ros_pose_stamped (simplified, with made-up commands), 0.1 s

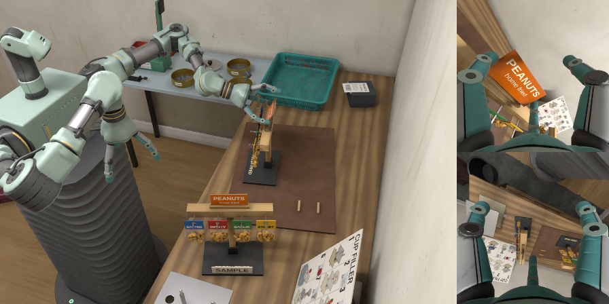R 379 -55 1183, 0 0 -100, 0 100 0, 142, tips 0 -82 147, 71 41 147, -71 41 147. L 614 450 1085, 92 23 -31, 28 12 95, 117, tips 0 63 149, 62 -32 148, -60 -31 148. Base. Camera 1030 -660 1950, -35 65 -68, 90 43 -5
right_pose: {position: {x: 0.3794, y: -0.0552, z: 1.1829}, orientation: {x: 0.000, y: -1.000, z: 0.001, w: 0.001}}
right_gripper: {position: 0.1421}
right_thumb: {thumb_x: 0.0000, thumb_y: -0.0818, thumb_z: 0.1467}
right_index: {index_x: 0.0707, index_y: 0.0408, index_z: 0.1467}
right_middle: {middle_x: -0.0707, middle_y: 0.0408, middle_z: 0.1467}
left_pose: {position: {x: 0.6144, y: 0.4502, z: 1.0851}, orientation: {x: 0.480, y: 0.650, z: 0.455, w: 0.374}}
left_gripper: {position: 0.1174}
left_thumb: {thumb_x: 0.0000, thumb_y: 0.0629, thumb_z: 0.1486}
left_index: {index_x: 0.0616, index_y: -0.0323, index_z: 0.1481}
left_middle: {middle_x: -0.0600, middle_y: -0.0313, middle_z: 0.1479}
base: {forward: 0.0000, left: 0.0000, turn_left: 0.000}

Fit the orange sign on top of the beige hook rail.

right_pose: {position: {x: 0.3793, y: -0.0549, z: 1.1829}, orientation: {x: 0.000, y: -1.000, z: 0.001, w: 0.001}}
left_pose: {position: {x: 0.6140, y: 0.4502, z: 1.0847}, orientation: {x: 0.482, y: 0.648, z: 0.457, w: 0.373}}
left_gripper: {position: 0.1027}
left_thumb: {thumb_x: 0.0000, thumb_y: 0.0627, thumb_z: 0.1486}
left_index: {index_x: 0.0525, index_y: -0.0301, index_z: 0.1493}
left_middle: {middle_x: -0.0504, middle_y: -0.0292, middle_z: 0.1492}
base: {forward: -0.0002, left: 0.0001, turn_left: 0.000}
